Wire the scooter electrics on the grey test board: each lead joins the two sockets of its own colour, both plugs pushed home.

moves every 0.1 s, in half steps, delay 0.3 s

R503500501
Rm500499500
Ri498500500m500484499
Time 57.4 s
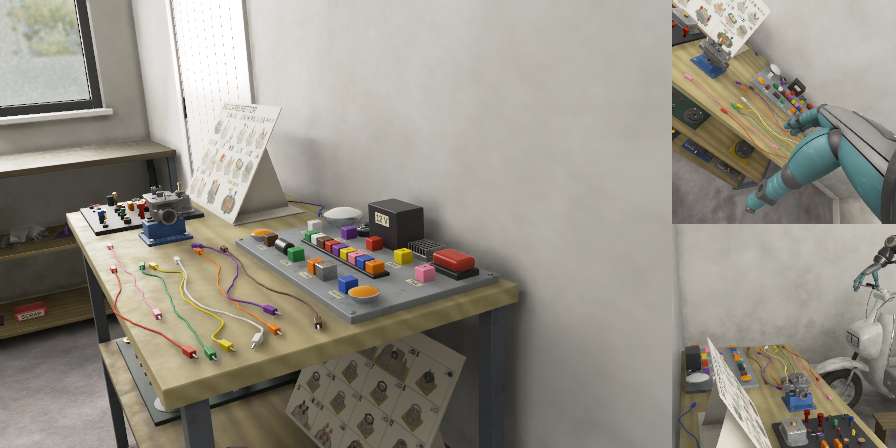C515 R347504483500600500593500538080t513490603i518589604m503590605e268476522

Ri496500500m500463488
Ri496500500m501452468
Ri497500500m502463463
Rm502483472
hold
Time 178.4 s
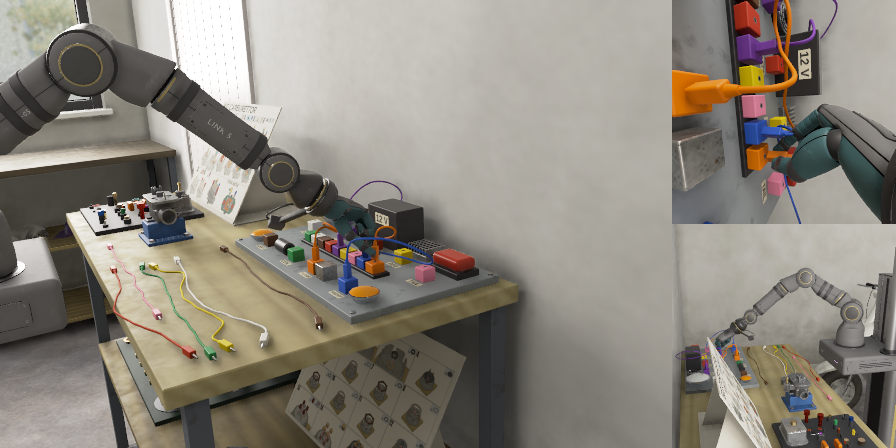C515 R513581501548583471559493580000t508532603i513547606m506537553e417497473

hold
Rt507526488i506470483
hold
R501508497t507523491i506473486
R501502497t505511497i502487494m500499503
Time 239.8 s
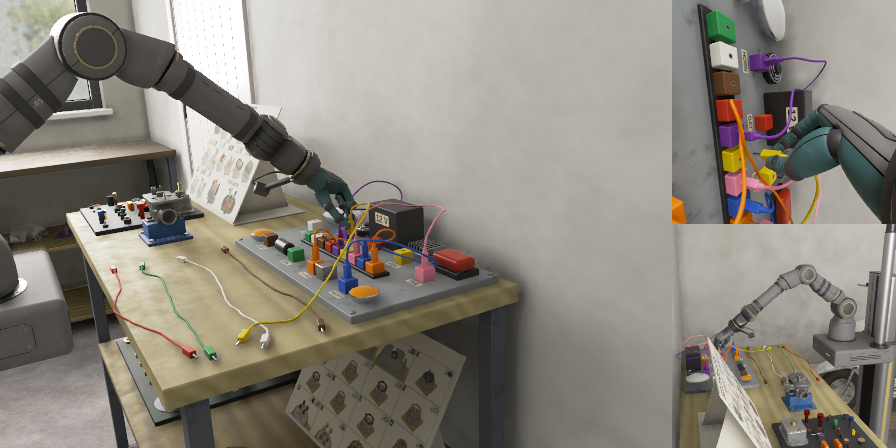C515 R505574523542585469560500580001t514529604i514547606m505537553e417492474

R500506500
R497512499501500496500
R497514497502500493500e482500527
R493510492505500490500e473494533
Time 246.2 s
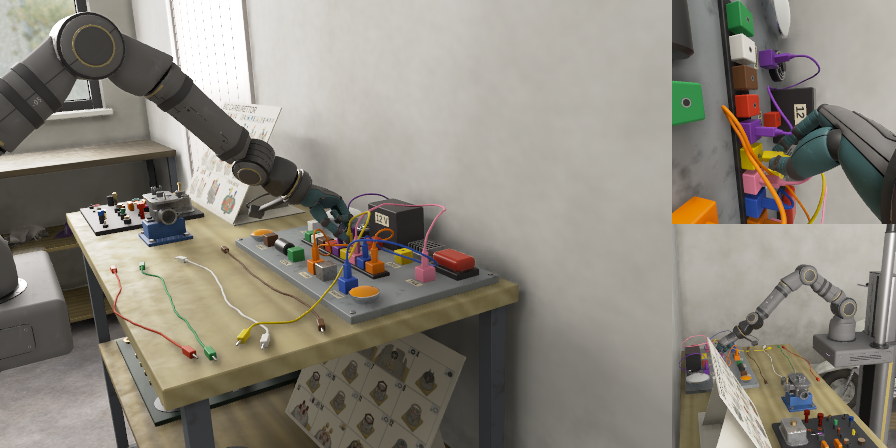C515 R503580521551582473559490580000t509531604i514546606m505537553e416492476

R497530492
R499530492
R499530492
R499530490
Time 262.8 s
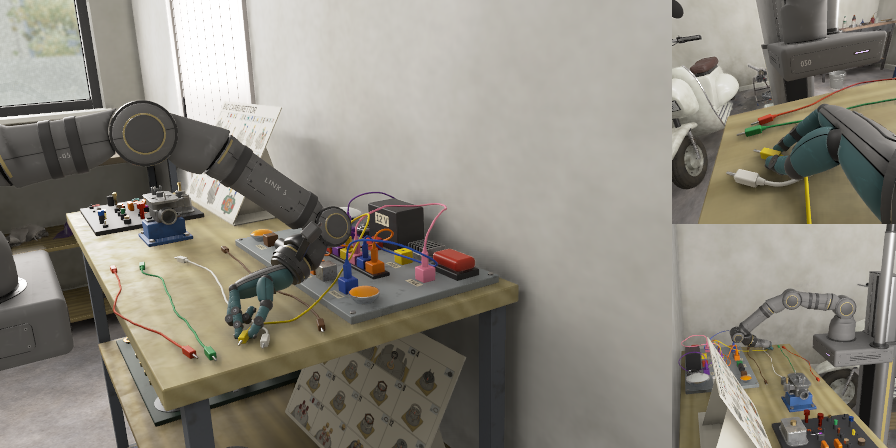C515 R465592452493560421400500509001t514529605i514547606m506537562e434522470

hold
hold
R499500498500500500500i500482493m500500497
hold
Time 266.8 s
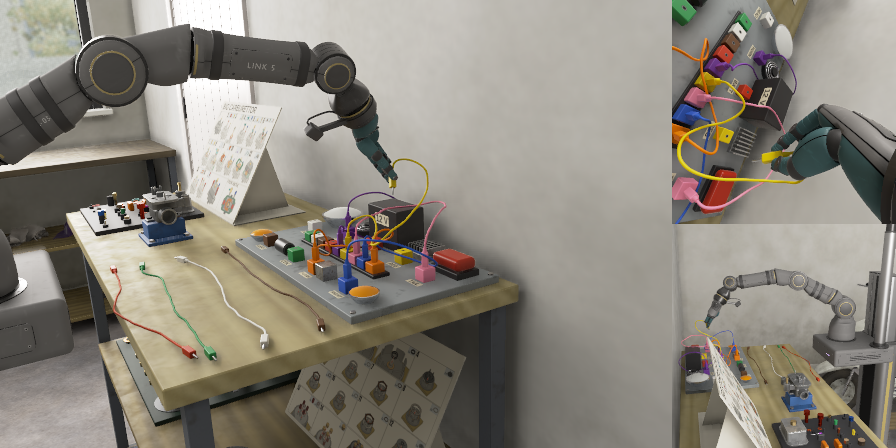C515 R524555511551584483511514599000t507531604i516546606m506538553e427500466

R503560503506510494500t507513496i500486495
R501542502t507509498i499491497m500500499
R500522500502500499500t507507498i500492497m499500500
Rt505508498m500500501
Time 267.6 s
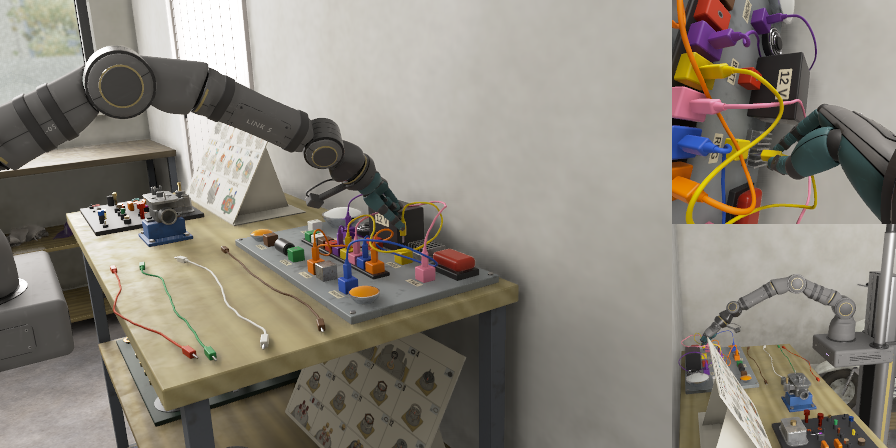C515 R527574514556581484528499596000t512530605i514548606m505538553e429504466

R499502498
R499504498501500497500t500509497m500499501
R497510497507500495500
R494514496511500494500
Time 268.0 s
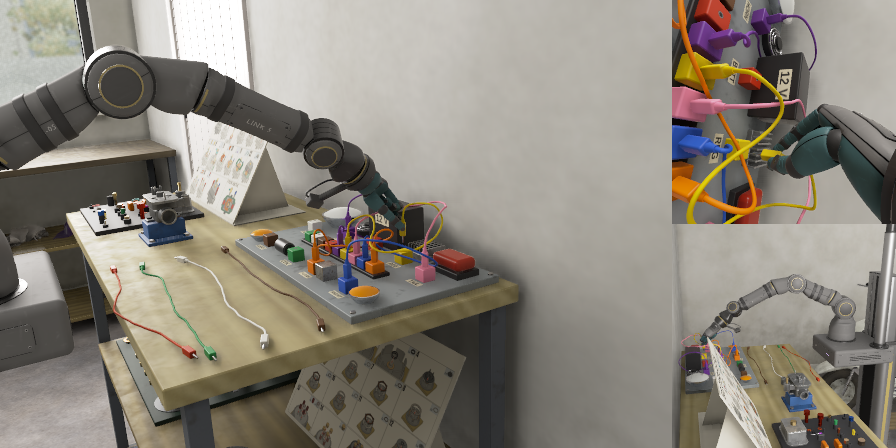C515 R527574514556581484528499596000t511530605i514548606m506538554e429504465

R496512495509500495500
R499508498505500496500
R500506500
R503508501
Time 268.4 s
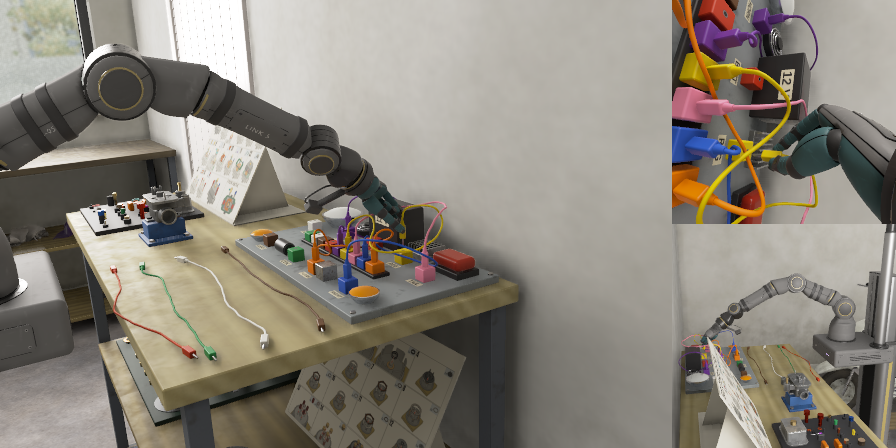C515 R526576513558580488528494596000t510530605i514548606m506537555e431505460

R503506501
R504506501
R502504499
R500508500
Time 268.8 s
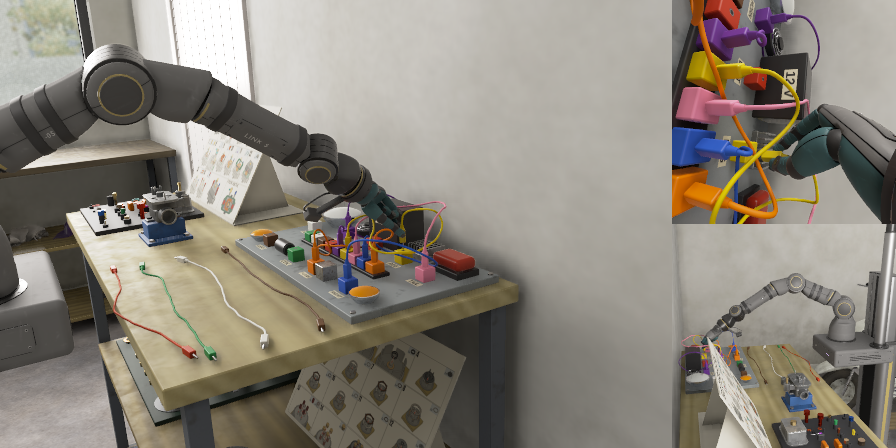C515 R526577513559580489528493596000t509530605i514548606m506537555e432506460

Ri502490497
Rt502510497i502488496m500501499
Rt503511496i502487495
Rt503512496i502485494
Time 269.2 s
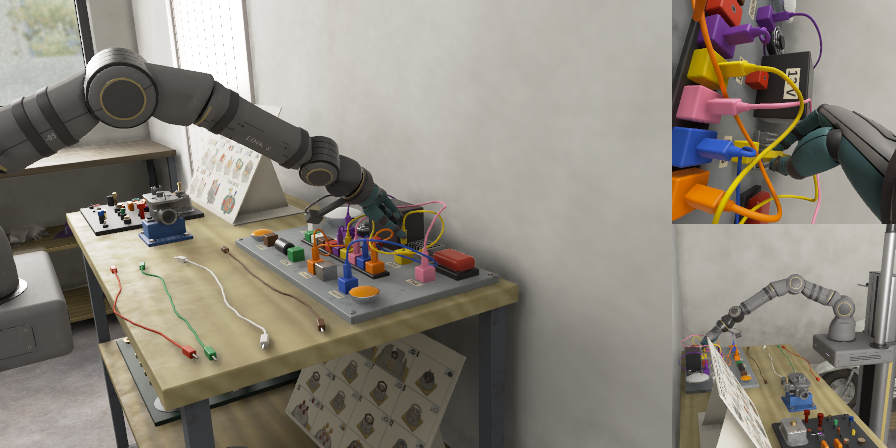C515 R527578514560579489528493596000t508531604i514548606m506537555e432507460

Rt504513496i502484494m500500499
Rt504514495i502483493
R501504497501506502500
R501504497501512504500i498486494m500500499
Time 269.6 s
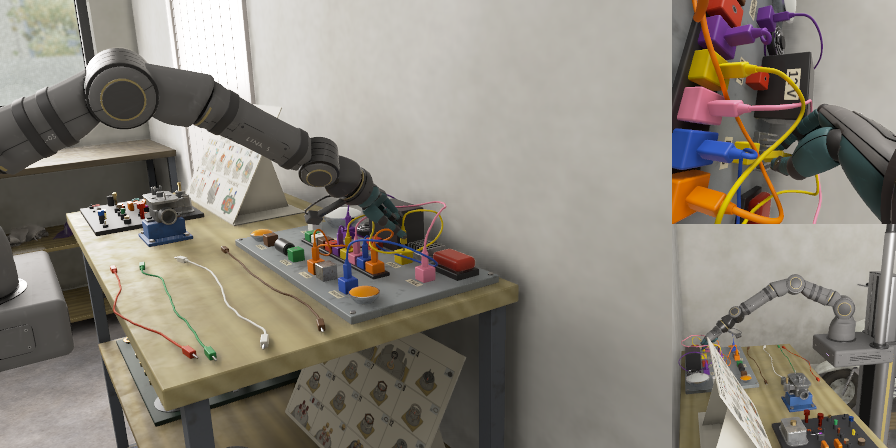C515 R527578514560579489528493596000t508532604i515547606m506538554e432507460

R501502502503522508500t507507498i493493497
R501500502505528509500t508502501i493497499
R501498504505526507500i498494498m500500501
R503498501502520506500
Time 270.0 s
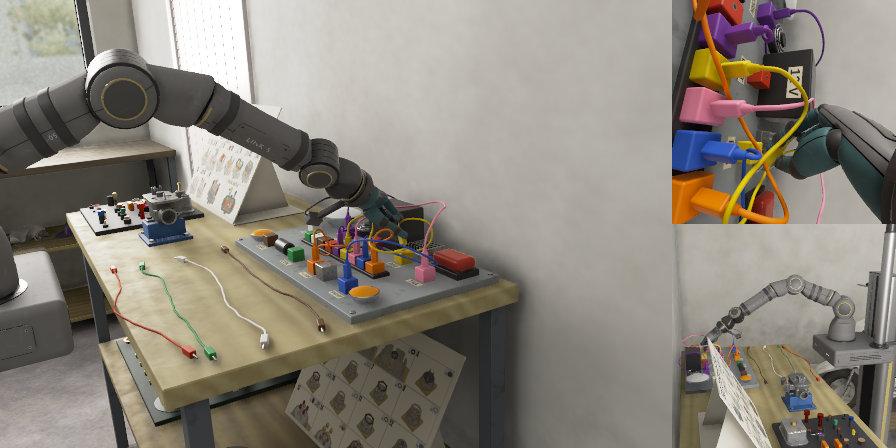C515 R527579513558581486533493594000t504536602i519543605m506538553e431506463

Rt509510498i502490497
R501500502501504502500t508512497i502488496
R498500501t508513496i502487495
Rt508515496i502485494m500500499
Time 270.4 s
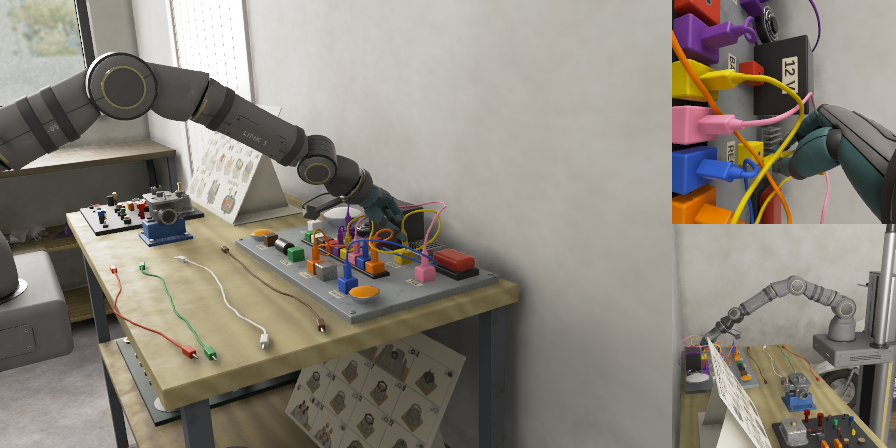C515 R527579513551584480547493588000t506530604i514546606m506538553e428506472

Rt508516495i502484494
Rt508517495
R500496500t508512497i502489496
R500492500t508508498i502492497m500500501
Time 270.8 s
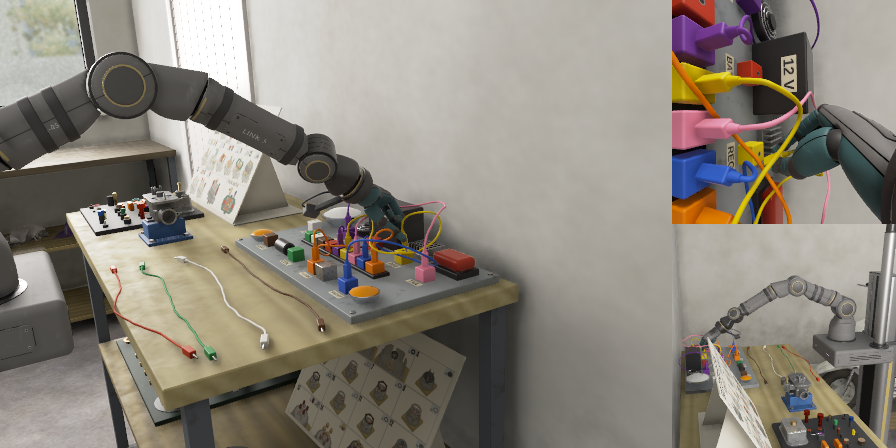C515 R527579513551584480548493588000t506531604i514546606m506538553e428506472

R500486500i501492497m500500502
R500484500
R500484500t506508499m500499502
R501488497
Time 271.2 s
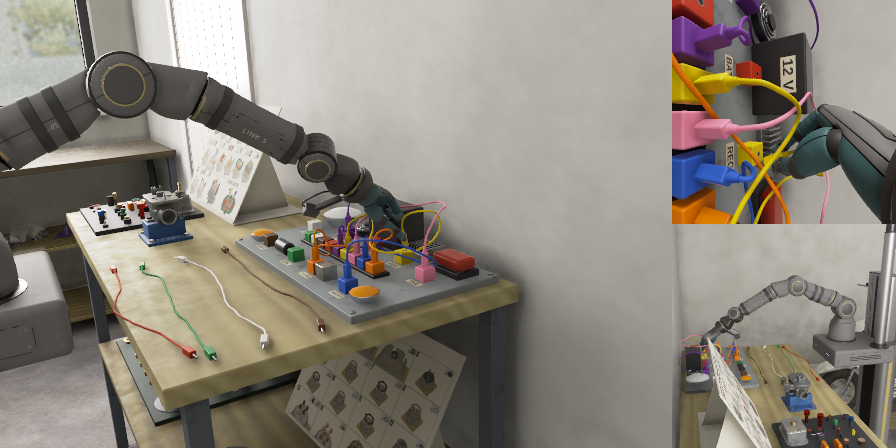C515 R527578514551584480548493588000t506530604i514546606m506538553e427505472

R502490499503500508500i501492498m500500502
R504490499506500517500
R504488499508500529500
R504486499511500537500
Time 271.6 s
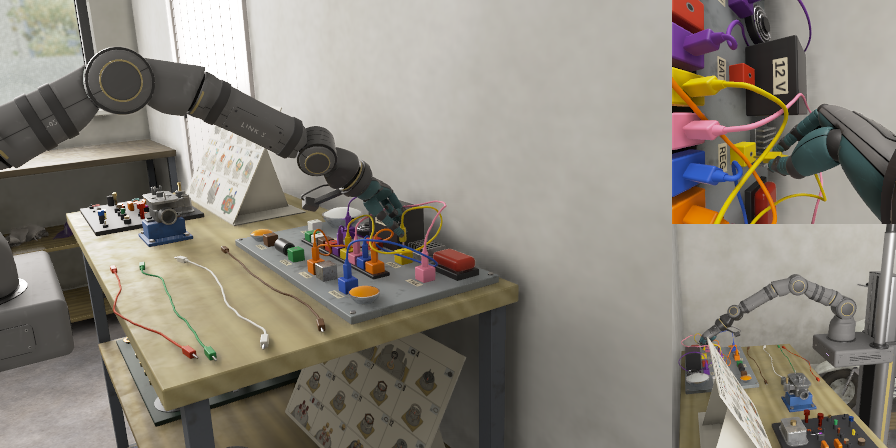C515 R527576514550584480548493588000t510529606i513547606m506537555e427505472

R504488499511500538500
R504490499510500535500
R503492497507500527500
R499494496505500520500e524612477
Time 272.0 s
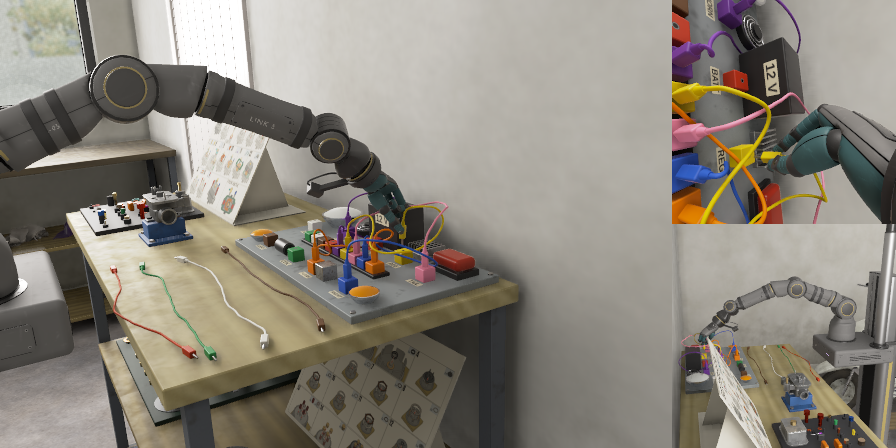C515 R527574514533593485549497587001t510529606i513547606m506537557e430512472

R495496498504500511500e517592481
hold
hold
hold
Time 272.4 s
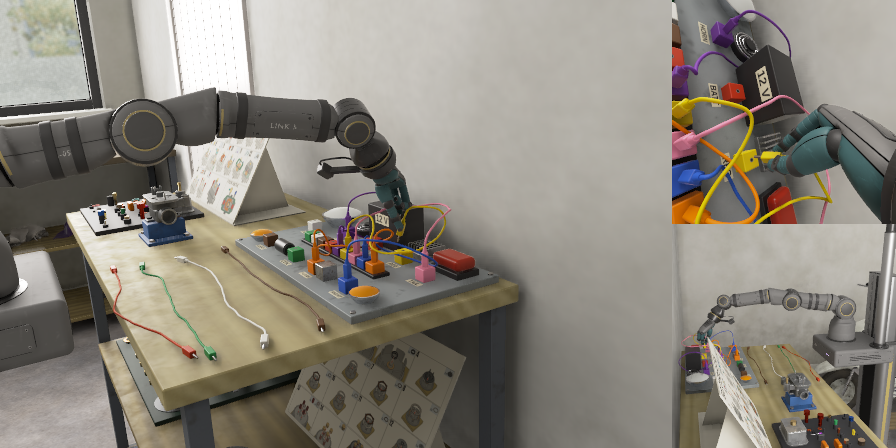C515 R527573514517598488549502587001t510529606i513547606m506537557e435530469

hold
R504498501499500496500e495454510
R502498499497500492500
R499500498497502486500
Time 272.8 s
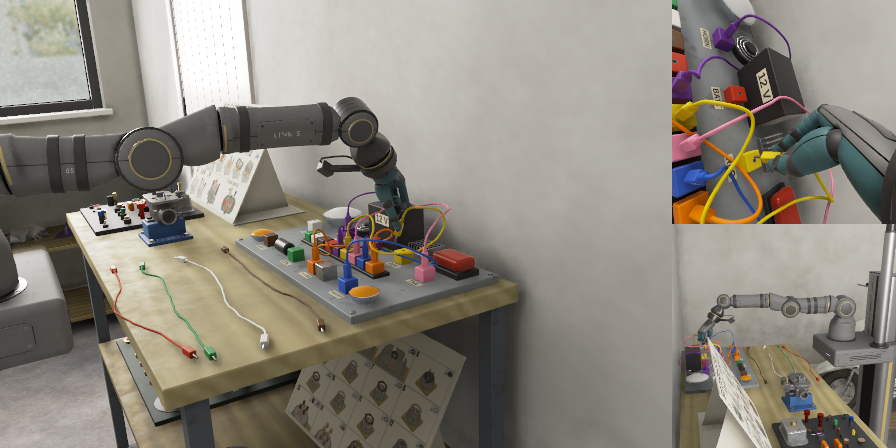C515 R526573514516598489549502587001t510529606i513547606m506537557e435532468

R496502501495502479500t502511497i502490497
R497506503492502471500t502510497i502491497
R497508503491502467500
R496510499491504469500i501491497
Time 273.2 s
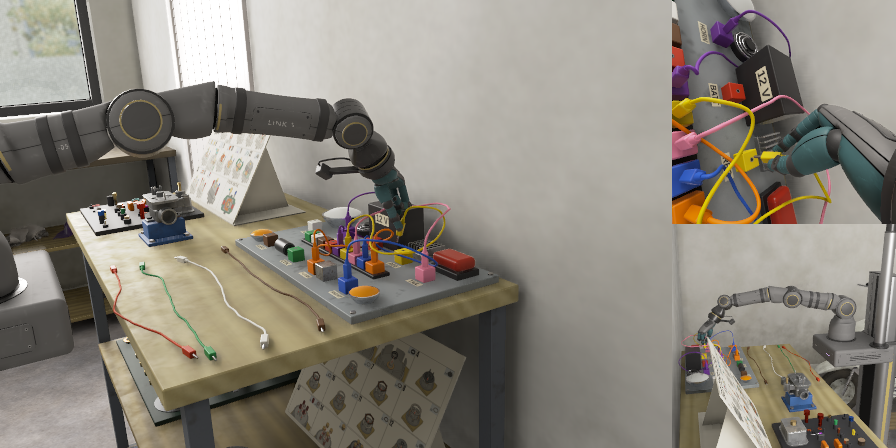C515 R527573514524596487550499587001t510529606i514547606m506537557e432516472

R496508499493502473500
R497506499494502483500
R498504501497502491500
hold
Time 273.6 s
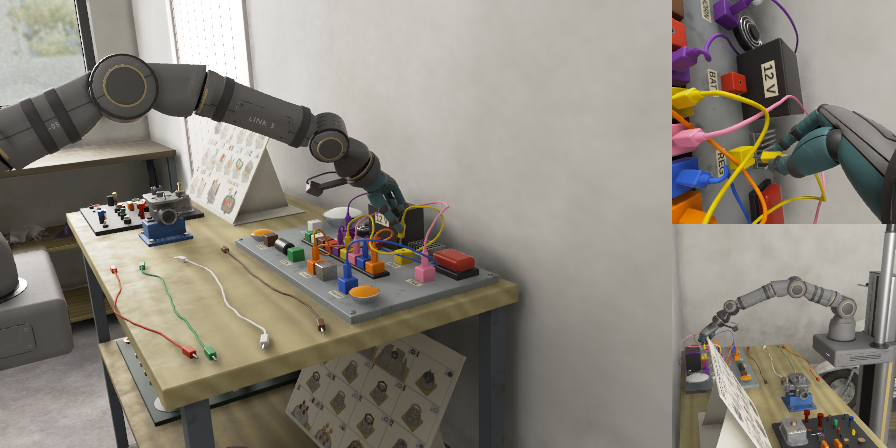C515 R527575514542589482550494586000t509529605i514547606m506537557e427506473

hold
hold
R499502496504500499500
R497504497508500497500
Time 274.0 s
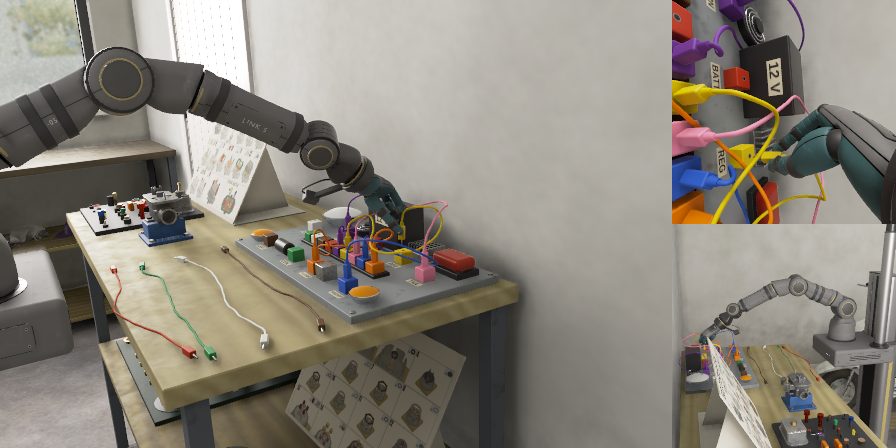C515 R527575514546587480551493586000t509529605i514547606m506537557e426505474

R497506497509500495500
R499506498507498495500
R501506497
R504506499502500499500
R506506500
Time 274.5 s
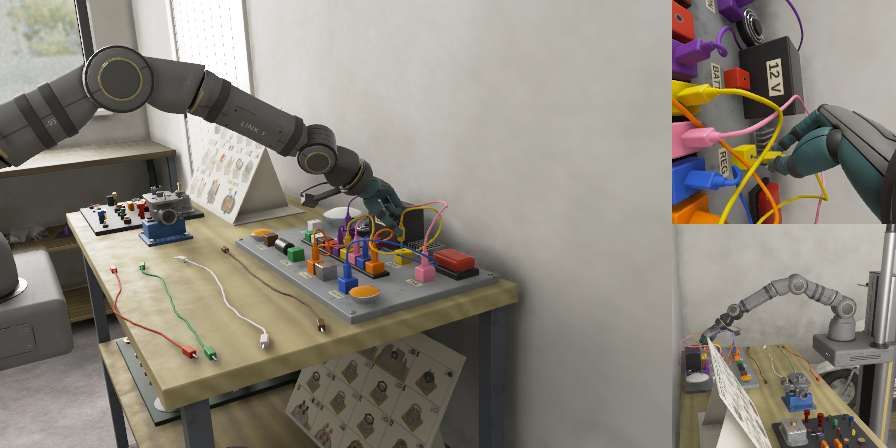C515 R526576514548586484551488586000t509529605i514547606m506537557e428504470

R506506500
R504506499
R499508498
Rt504509498
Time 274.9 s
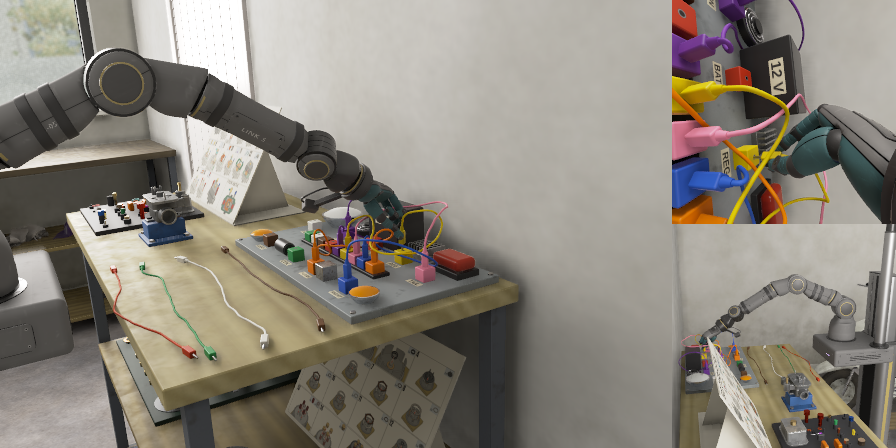C515 R527578514548586485550487585000t509529605i514547606m506537557e429505469

hold
Rt505511497i502489496m500500499
Rt505512497i502488496m500500498
Rt505513496i502487495
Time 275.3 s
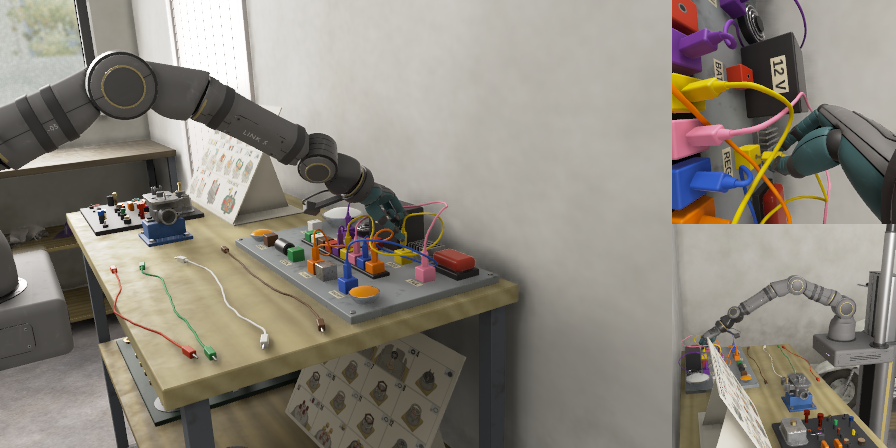C515 R527578514548586485550487585000t509529605i514547606m506537557e429505469

Rt504515496i501486495m500500498
Rt504515495i501485494m500500498
R500502500i501486495
R500500500t505514496
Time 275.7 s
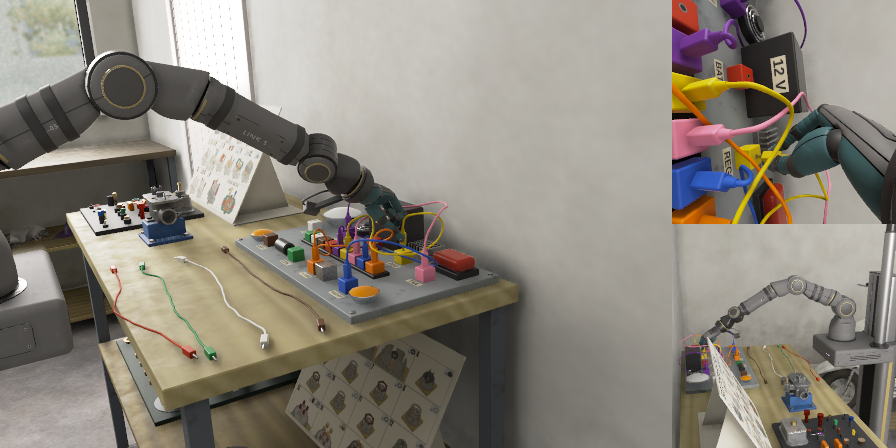C515 R527578514548586485550487585000t510530605i515547606m506537555e429505469

Rt505513496i502487495
R499502498
R499504498t505510498i502490497
R499508496t505509498i502491497m500500501
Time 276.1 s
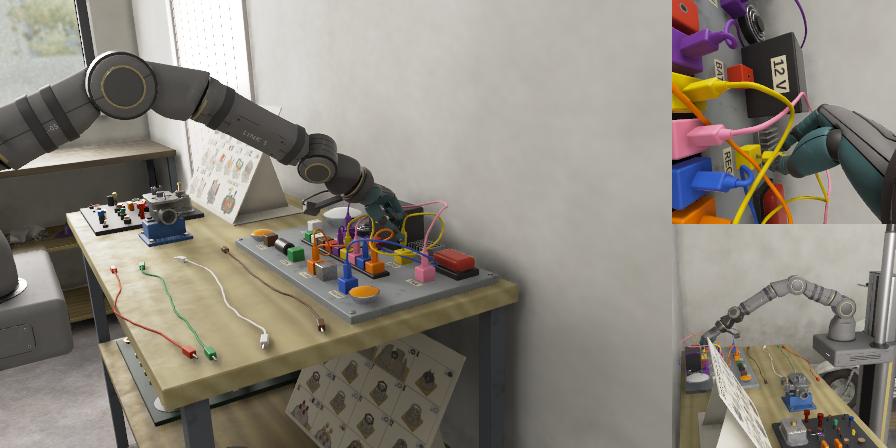C515 R527578514548586485550487585000t509530605i513547606m506537553e429505469

R499510498t505510498i502490497
Rt504511497i501489496
Ri501488496
Rt504512496i502487495
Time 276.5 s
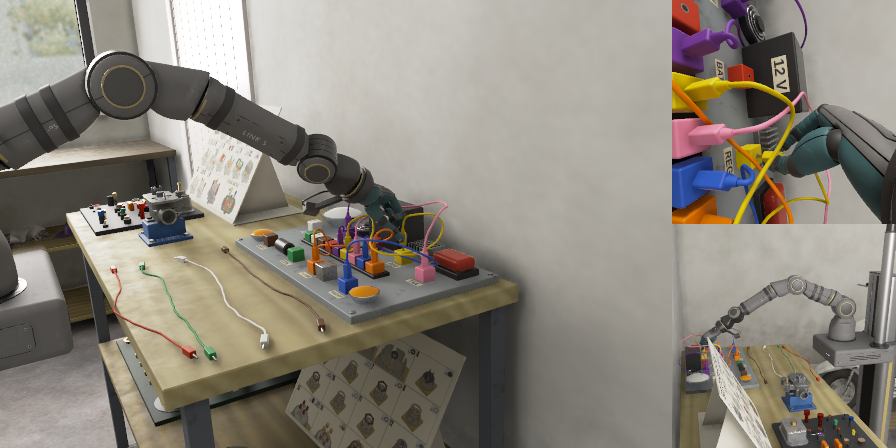C515 R527579513548586485550487585000t510529605i514547606m506537554e429506468

Ri502487496m500500499
Rt504514496i502485495
R502506499t505522492i504477490m499500500
R504508499t507532485i507468482m500500501
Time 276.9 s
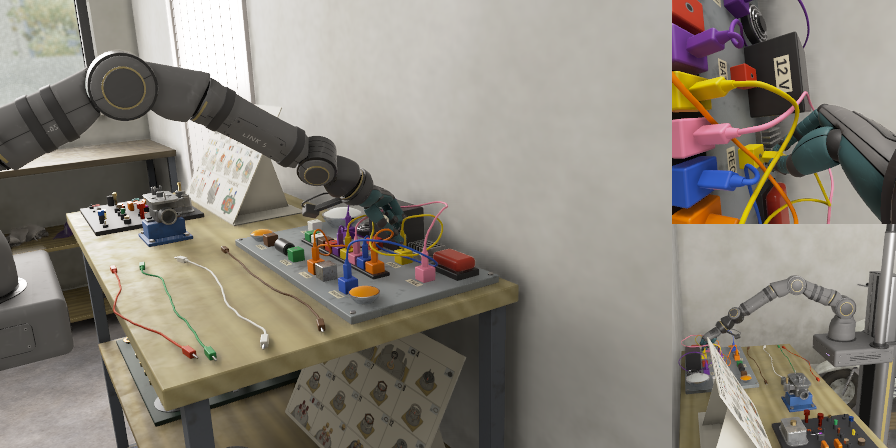C515 R527579514548586485550487585000t510530605i514547606m506537554e429506468

R503512497t507534483i507467481m500501500
R501514496m500500499
R501518496t510534483
R502520495
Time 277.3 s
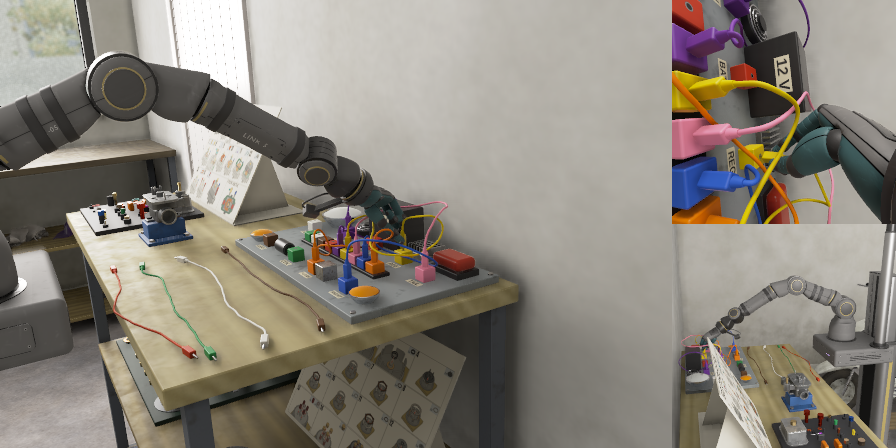C515 R527580514548586485550487585000t508530605i514545606m505537554e430506468

R502522493
R499522492
R499520490t511533484
R503522490
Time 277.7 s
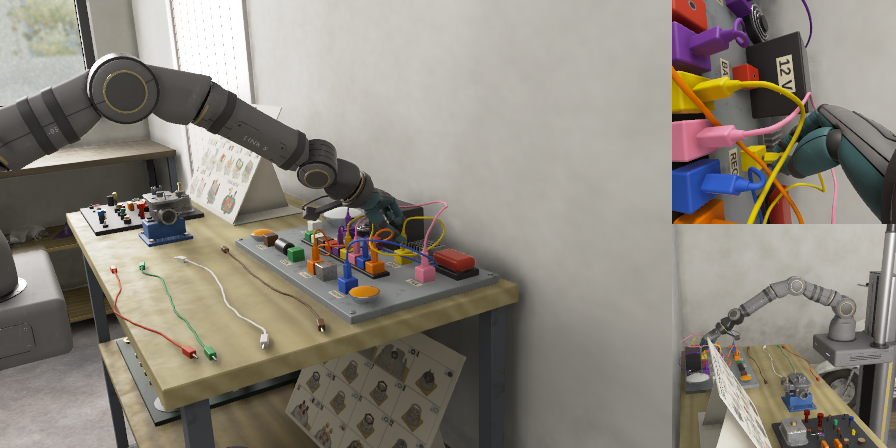C515 R527581514549586485550486586000t506531604i514545606m505538553e430507468

R503524490
R502522489
R504520492
R508512497
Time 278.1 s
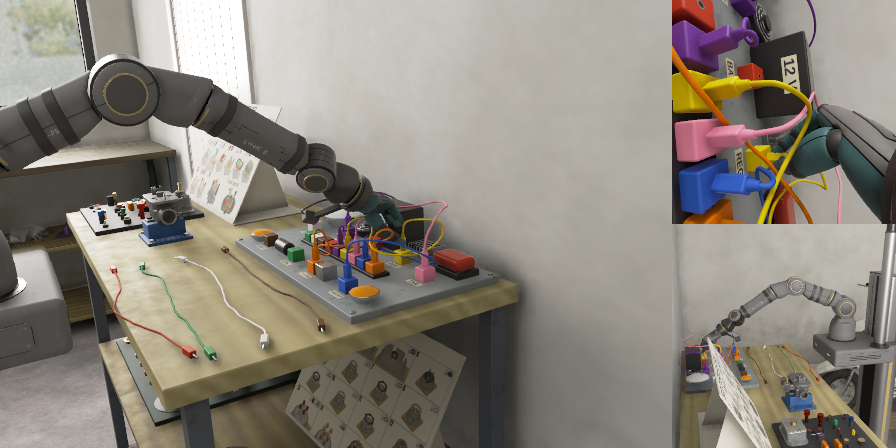C515 R526582514549586486550486585000t504532604i514545606m505538553e431508467

R508506497
R506500498
R505500496
hold
